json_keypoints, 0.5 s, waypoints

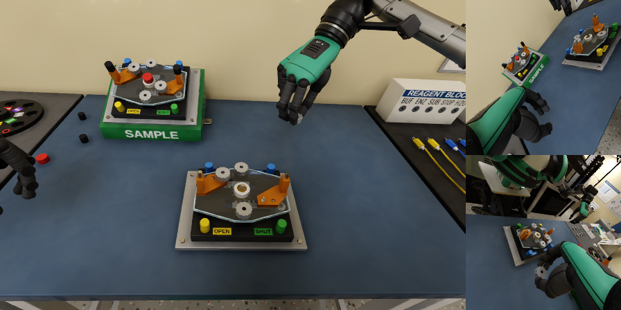R 511 -262 132, 0 3 -100, -41 91 2, 18, tips 15 30 124, 23 63 125, 7 64 124, -10 43 56, -22 41 51. L 428 205 109, 0 0 -100, -77 64 0, 21, tips 15 -28 125, 24 -65 126, 6 -64 126, -10 -40 66, -22 -39 60. Base. Head -16 32. Camera 176 -24 378, 69 -23 -69, -26 -96 6
{"right": {"points": [511.0, -265.1, 252.3, 518.7, -279.5, 131.9, 503.0, -244.4, 132.9], "thumb": [14.7, 30.3, 123.7], "index": [23.1, 63.5, 125.2], "middle": [6.6, 64.1, 124.5], "ring": [-9.9, 42.8, 55.7], "little": [-21.8, 41.3, 50.8]}, "left": {"points": [428.6, 204.3, 229.2, 412.3, 217.7, 109.3, 444.0, 191.4, 109.1], "thumb": [14.6, -28.4, 124.6], "index": [24.0, -64.6, 125.7], "middle": [6.2, -64.5, 125.6], "ring": [-10.1, -40.0, 66.2], "little": [-21.6, -38.8, 59.6]}, "base": [0.0, 0.0, 0.000], "head": [-0.273, 0.558]}

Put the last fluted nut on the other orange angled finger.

{"right": {"points": [456.6, -213.8, 257.1, 464.3, -215.8, 136.8, 441.8, -209.6, 137.5], "thumb": [17.6, 53.3, 115.5], "index": [21.2, 51.1, 121.1], "middle": [6.2, 53.4, 119.8], "ring": [-10.1, 42.3, 56.0], "little": [-21.4, 41.3, 50.7]}, "left": {"points": [428.5, 204.4, 229.2, 412.2, 217.9, 109.3, 444.0, 191.5, 109.1], "thumb": [14.7, -27.8, 124.5], "ring": [-10.2, -40.2, 65.6], "little": [-21.3, -38.8, 59.7]}, "base": [-0.1, -0.1, 0.000], "head": [-0.275, 0.556]}
